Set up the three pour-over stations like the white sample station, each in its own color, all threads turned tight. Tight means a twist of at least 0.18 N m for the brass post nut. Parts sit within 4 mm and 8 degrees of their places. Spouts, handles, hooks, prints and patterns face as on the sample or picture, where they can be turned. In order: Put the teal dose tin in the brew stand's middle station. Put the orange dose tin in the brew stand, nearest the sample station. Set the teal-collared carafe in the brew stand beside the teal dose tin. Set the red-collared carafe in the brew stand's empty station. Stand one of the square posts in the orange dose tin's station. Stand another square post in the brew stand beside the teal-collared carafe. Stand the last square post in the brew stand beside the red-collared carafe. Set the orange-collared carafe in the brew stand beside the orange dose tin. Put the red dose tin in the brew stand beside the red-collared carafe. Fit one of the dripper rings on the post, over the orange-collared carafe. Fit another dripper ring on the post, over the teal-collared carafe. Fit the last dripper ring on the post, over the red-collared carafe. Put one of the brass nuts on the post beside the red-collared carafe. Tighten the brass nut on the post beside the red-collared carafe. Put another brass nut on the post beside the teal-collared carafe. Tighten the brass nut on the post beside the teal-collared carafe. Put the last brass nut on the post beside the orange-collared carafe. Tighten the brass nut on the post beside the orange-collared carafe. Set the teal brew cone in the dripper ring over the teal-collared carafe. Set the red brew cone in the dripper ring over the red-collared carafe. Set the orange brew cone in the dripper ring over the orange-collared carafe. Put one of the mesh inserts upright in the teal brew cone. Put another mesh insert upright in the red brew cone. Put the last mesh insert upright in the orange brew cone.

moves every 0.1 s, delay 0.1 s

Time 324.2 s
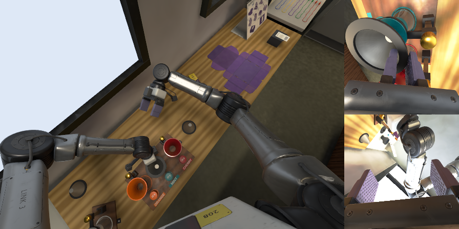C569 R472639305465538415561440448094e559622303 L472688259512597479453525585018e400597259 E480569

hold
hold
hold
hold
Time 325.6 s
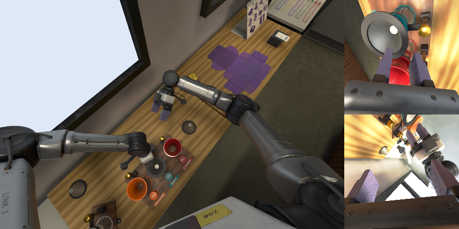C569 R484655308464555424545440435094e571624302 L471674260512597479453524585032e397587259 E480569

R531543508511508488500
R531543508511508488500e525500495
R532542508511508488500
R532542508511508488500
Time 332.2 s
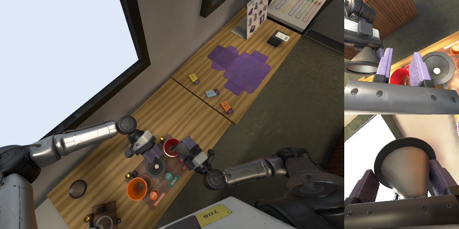C569 R509648270436508577479594473090e618640251 L484646258568536436430559459032e388599247 E480569

R490475474516496506500 L505489501487489499500e494514485
R492480476514497505500 L505491501489491499500e495512487
R494485483510497504500 L504493500492493499500e497506492
R497491491506498503500 L502496501495496499500
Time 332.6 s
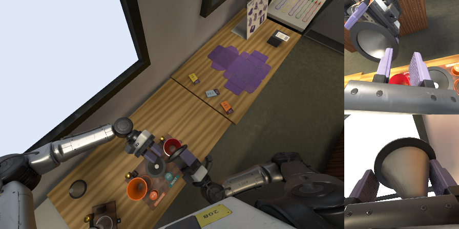C569 R505638259432486572472596492090e615643248 L486642259578524442439551439032e386603242 E480569

R499496497 L501498501498498500500
hold
hold
R499500500
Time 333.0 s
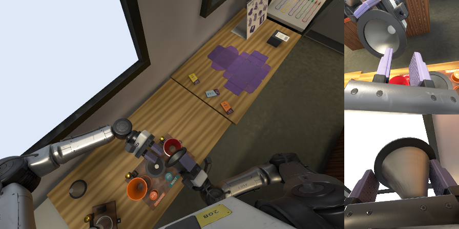C569 R505637257432482571470595495090e614643248 L486641259580522444441549436032e386603241 E480569

L500500500500500500497
R500500500 L503501497500500500497
L507502494
L511502491500499499500
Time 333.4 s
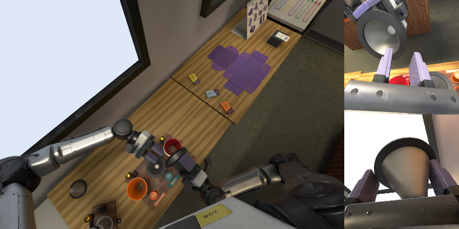C569 R504637257432482571470595495090e614644248 L487641258580522444441549436032e386603241 E480569

L513503489
L514503489
L513503492
L510502494e504501505
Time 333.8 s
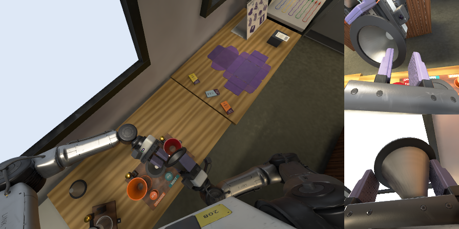C569 R505637257432482571470595495090e614643248 L493643254580521444442549435029e388607241 E480569

L506502495
L503501497
hold
hold
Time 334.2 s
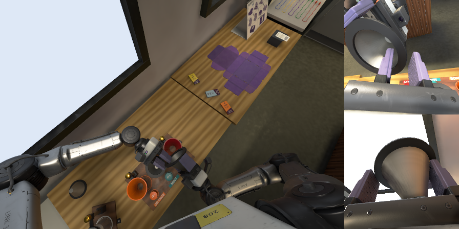C569 R504636257432482571470595495090e614643248 L495643252580521444442549435029e389607242 E480569

L500500501500500500497
hold
L500500500
L500500500500500500497
hold
